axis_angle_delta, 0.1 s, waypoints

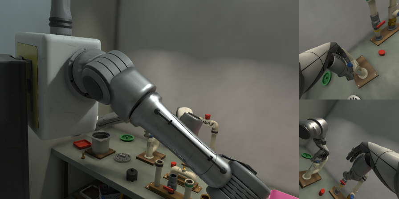R 567 -69 294, 47 48 -74, 53 52 67, 44, tips 14 21 134, 25 81 135, 7 81 135, -11 44 72. L 613 158 141, 0 0 -100, -99 -17 0, 6, tips 17 -34 123, 19 -64 124, 7 -46 80, -11 -44 72. Base. Camera -202 -706 633, 65 72 -23, 75 -65 9

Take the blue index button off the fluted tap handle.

right position: 0.0 0.1 0.0; rotation: -0.27 -0.52 0.81 0.5; gripper: 4.4; thumb: 0.0 0.0 0.0; index: 0.0 0.0 0.0; middle: 0.1 0.0 0.0; ring: 0.0 -0.1 -0.1
left position: 0.0 0.0 0.6; rotation: -0.82 -0.41 0.39 0.3; gripper: 0.0; thumb: 0.4 -3.2 -1.5; index: 0.6 2.6 -1.8; middle: 0.0 0.0 -0.4; ring: 0.0 0.0 -0.3
base: 0.0 0.1 0.0
